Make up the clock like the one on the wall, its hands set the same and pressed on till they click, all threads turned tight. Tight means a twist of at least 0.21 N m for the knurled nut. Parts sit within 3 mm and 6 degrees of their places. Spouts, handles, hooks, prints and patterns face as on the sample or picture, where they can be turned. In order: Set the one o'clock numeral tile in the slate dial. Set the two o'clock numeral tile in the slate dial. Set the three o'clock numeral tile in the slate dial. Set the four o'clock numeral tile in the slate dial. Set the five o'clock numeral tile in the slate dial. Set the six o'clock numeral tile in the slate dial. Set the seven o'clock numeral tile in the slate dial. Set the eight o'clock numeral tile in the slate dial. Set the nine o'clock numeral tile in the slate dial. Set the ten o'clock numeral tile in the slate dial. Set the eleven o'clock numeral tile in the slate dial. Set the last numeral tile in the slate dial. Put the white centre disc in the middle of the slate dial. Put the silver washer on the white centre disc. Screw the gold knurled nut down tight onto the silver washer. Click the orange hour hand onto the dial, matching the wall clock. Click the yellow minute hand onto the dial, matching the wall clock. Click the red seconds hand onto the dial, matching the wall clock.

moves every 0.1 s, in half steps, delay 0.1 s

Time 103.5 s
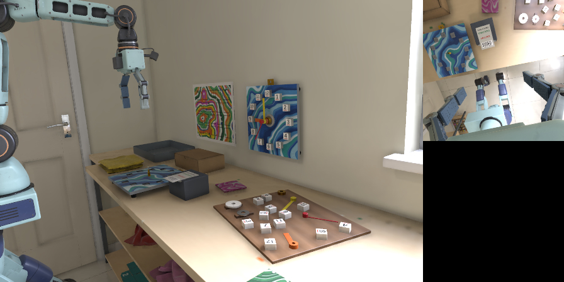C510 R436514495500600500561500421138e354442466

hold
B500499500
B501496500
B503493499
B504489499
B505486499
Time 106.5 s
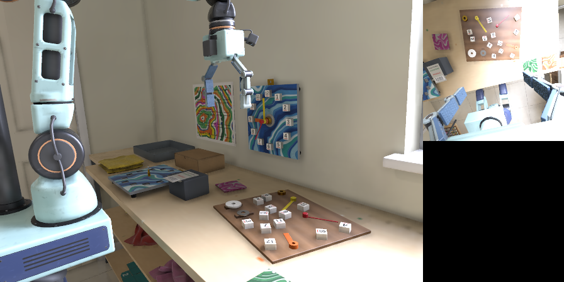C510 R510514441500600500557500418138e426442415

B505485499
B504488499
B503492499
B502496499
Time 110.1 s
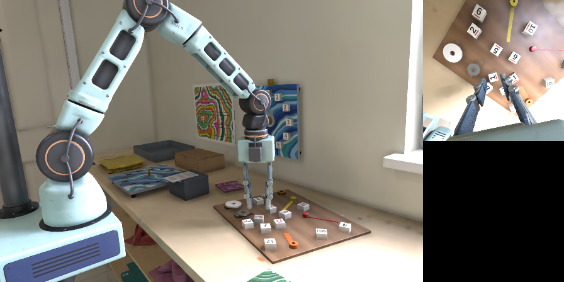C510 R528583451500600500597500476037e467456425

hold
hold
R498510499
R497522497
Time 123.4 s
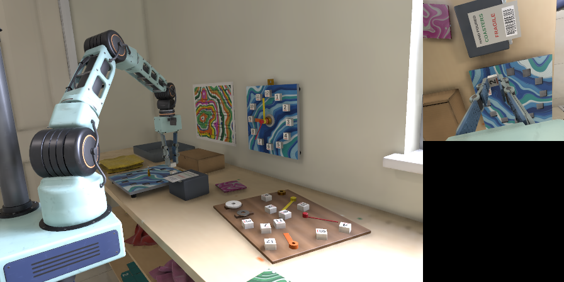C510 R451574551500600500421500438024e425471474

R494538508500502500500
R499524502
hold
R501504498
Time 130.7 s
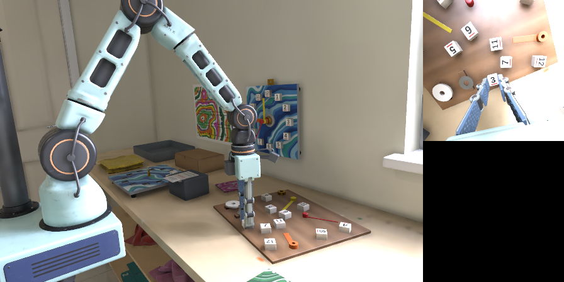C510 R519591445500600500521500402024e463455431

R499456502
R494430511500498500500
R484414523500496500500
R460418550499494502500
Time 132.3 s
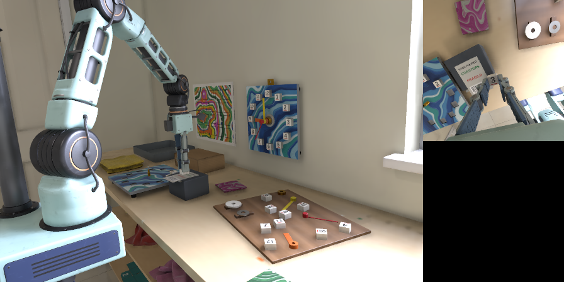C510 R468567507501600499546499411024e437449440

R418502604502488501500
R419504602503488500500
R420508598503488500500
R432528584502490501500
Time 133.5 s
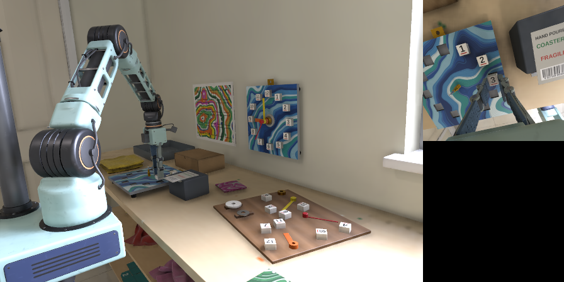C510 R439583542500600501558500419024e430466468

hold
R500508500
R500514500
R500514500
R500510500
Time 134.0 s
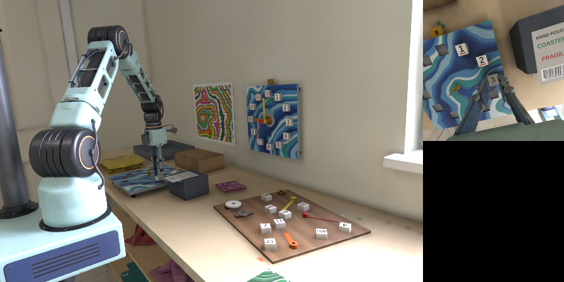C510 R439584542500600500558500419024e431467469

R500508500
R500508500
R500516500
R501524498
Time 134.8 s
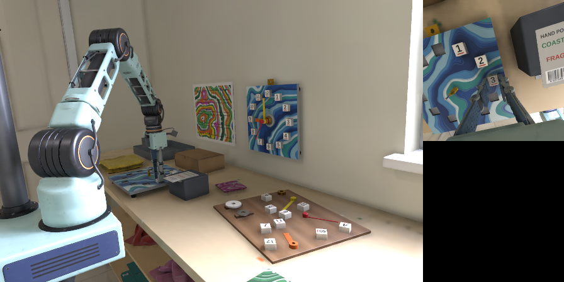C510 R439587542500600501558501419024e431468470

R501516498
R500504500500500500512
R500500500
hold
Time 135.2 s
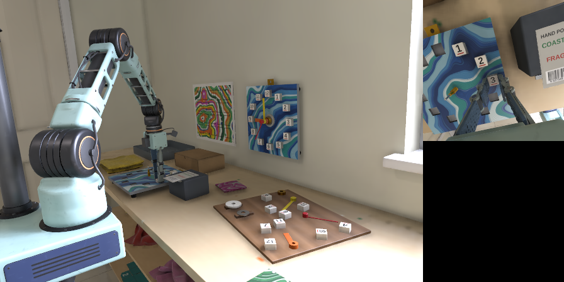C510 R439587542500600501558500419028e431468470

hold
R500496500
R501478498
R504454495
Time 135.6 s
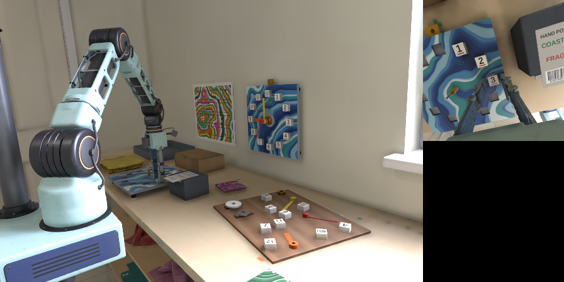C510 R439587542500600501558501419036e431468469

R521436484
R543432466500498500500
R572446443499496502500
R593466427499492502500
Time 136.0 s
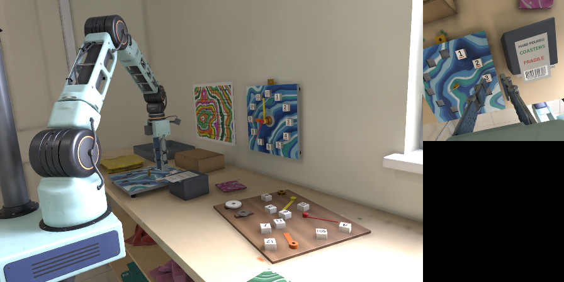C510 R446573537500600501559501419036e432461462

R604486420498492499500
R604496417498492499500
R601500417497492500500
R605500415500492500500
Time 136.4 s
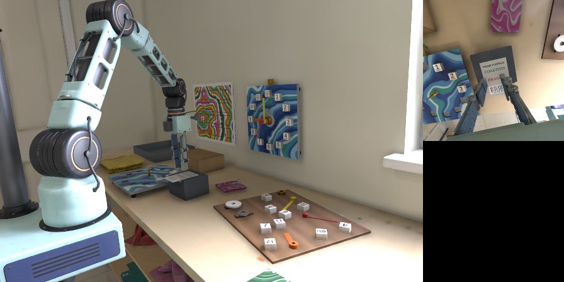C510 R466570521500600501563501423036e439455451

R607500417500492500500
R604500417498492499500
R603500419498490499500
R605500415498490499500
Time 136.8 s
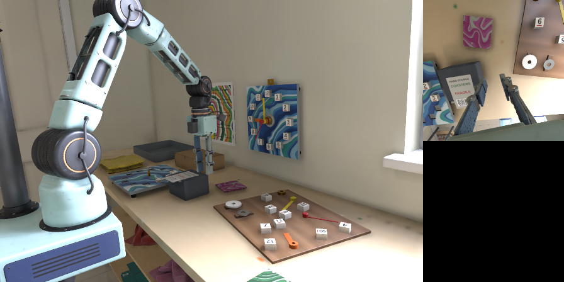C510 R491570501500600501569501427036e447453442

R605500418498492499500
R604500420498492499500
R604500417498492499500
R604500417498492499500
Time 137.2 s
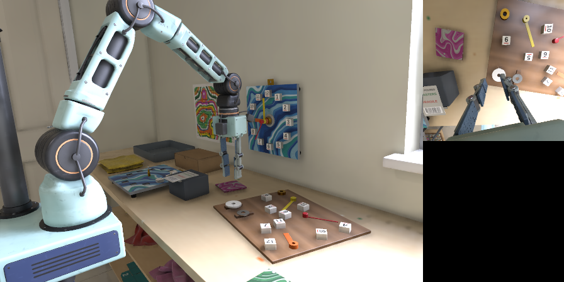C510 R515570483500600500573501432036e456454437

R604502417498492499500
R605500415500492500500
R604500417500492500500
R604502417498492499500
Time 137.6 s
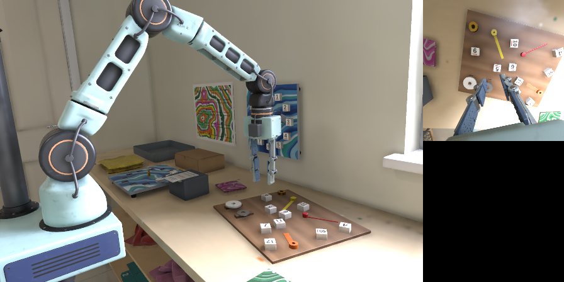C510 R538570465499600500577501437036e467458432

R604502420500492497500
R603502419500492497500
R604504417500492497500
R601512420500492500500
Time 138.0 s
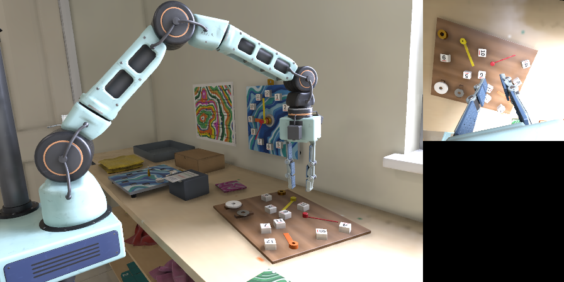C510 R561570447500600500581500442036e481467426

R588526430500494500500
R574540441500496497500
R550548461
R529548480500498497500
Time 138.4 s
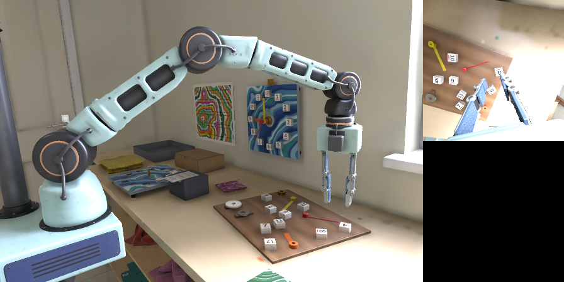C510 R579576433499600500584501445036e495482420

R514538493
R504524498
R500512500
hold
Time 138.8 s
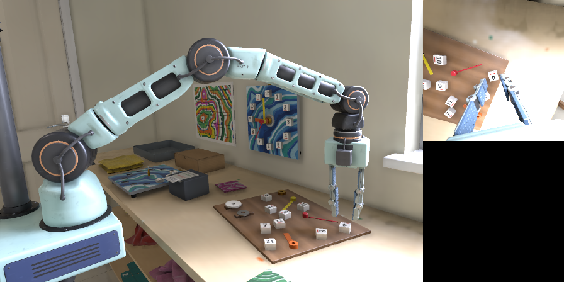C510 R581584431500600500584500446036e499488418

hold
hold
R499510502
R499520502
R500526500
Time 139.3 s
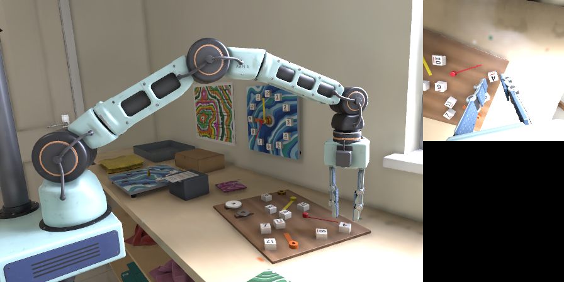C510 R581585431500600500584500446036e499488419

R502526501
R500522500
R500514500
R500506500
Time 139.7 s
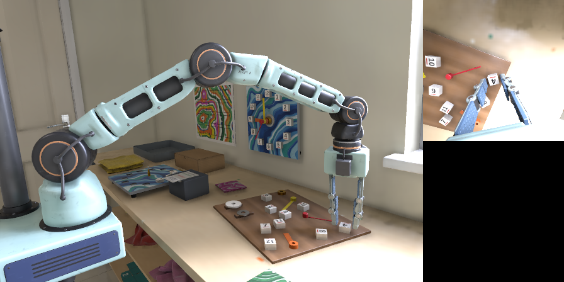C510 R581590432500600500584500446036e500490419

R500502500500500500463
hold
hold
hold
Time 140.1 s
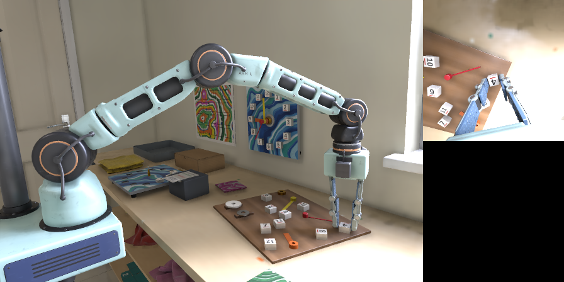C510 R581591432500600500584500446025e500490419

hold
hold
R500496500
R500478500
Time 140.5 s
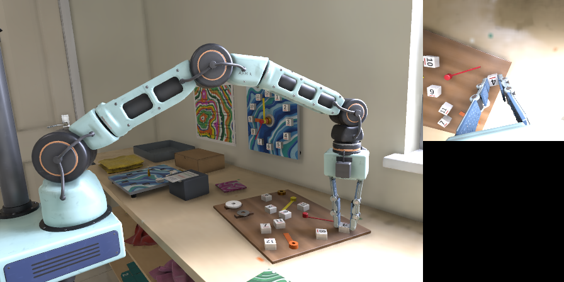C510 R581591432500600500584500446024e500490419

R499454502
R491428508500494500500
R475414518500488500500
R446420538500474500500
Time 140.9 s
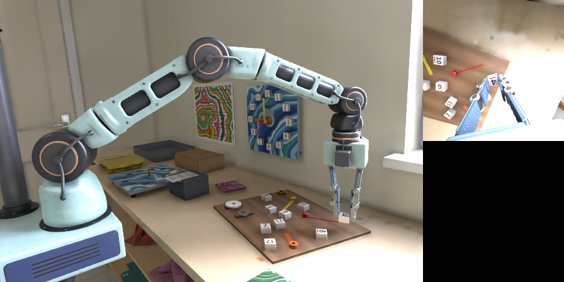C510 R581582432500600500585500447024e498486419

R416438558499460502500
R401462571499448502500
R392482575499444502500
R391496574500442503500
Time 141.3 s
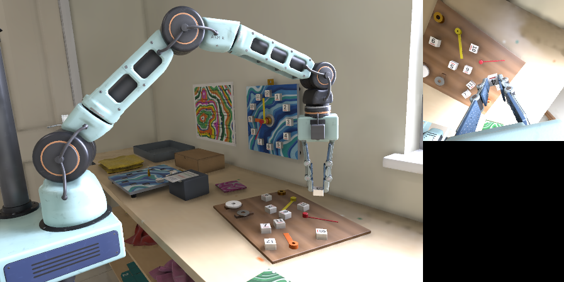C510 R564568443501600500596499473024e484469421

R390500578500440503500
R391500576500440503500
R391500576500442503500
R390500578500442503500
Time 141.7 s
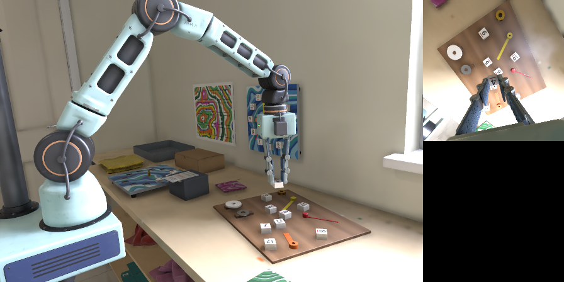C510 R541567459501600500599499517024e471458423

R392500575500442500500
R392500575502442501500
R392498575500442503500
R391500576500442503500
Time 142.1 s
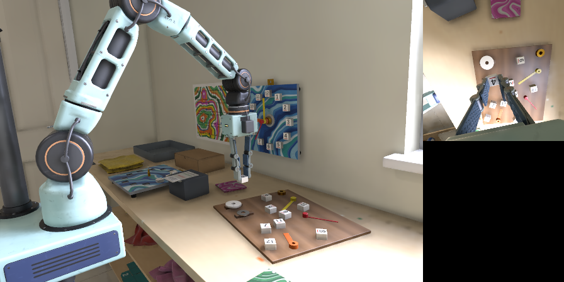C510 R516568476501600500581499558024e460452425

R390500578500442500500
R391500576500442500500
R391500576500442503500
R392500575500442503500e479500529
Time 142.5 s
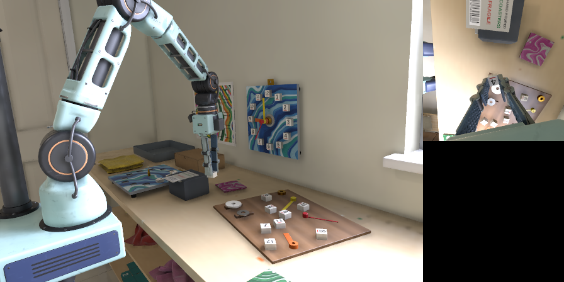C510 R492567492501600500548500588024e454450429

R392500575502442501500
R391500576502442501500
R392500575502444501500
R390500578502442501500
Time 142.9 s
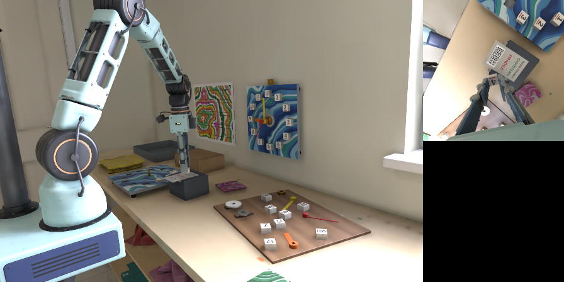C510 R469567509501600500506500600024e450451437

R390502578502442501500
R392506575502444501500
R395514572502446501500
R407528563502458501500
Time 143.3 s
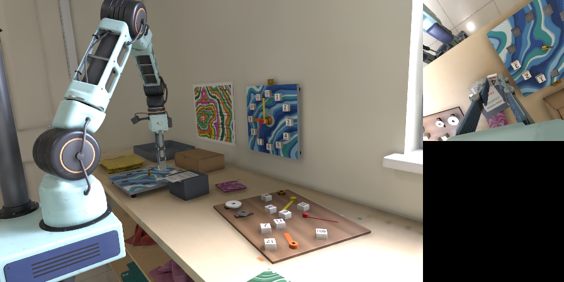C510 R445568525500600500463500593024e449456448

R427542551502472501500
R452550533502484501500
R474552520
R491540508
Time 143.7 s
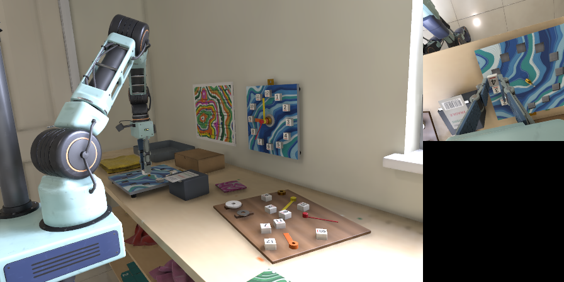C510 R428576536500600499442501581024e447465461

R499524502
R500510500
R500504500500498500500
hold
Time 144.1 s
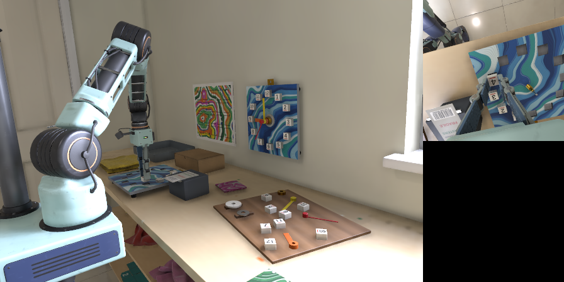C510 R427582537500600500442500581024e447467464

hold
R501506498
R503514500
R502514501
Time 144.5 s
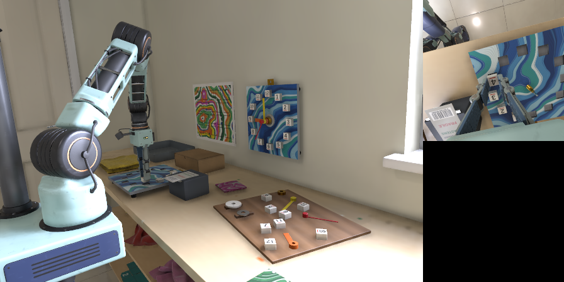C510 R427583537500600500441500581024e447468465

R500510500
R500508500
R500510500
R500518500
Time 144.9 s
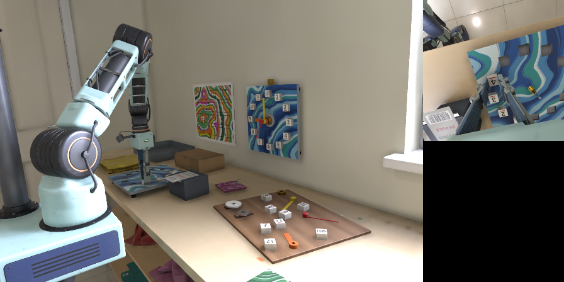C510 R427586537500600500441500581024e448469466

R500526500
R500528500
R500532500
R500534500
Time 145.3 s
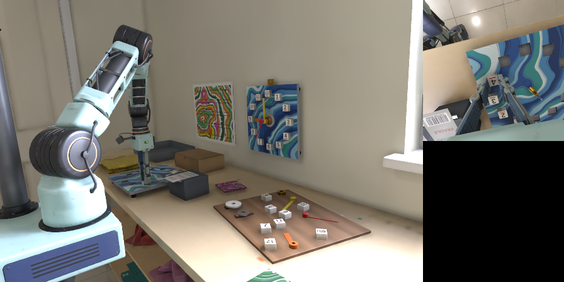C510 R427587537500600500441500581024e448470467

hold
hold
R500518500
R500504500500500500512
R500500500
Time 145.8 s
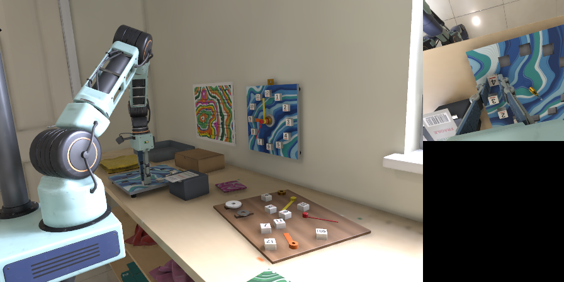C510 R427587537500600500441500581024e448470466

hold
hold
R501496498
R501478498
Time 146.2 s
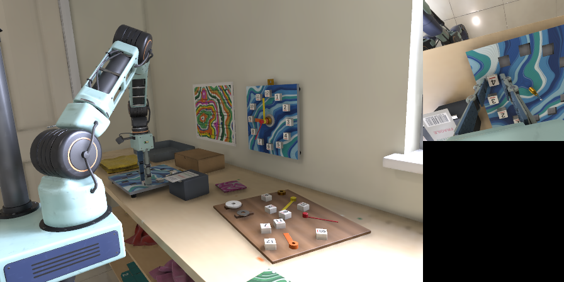C510 R427587537500600500441500581036e447469466

R505456497500502500500
R521438486500508500500
R543432473499516502500
R574446454499528502500
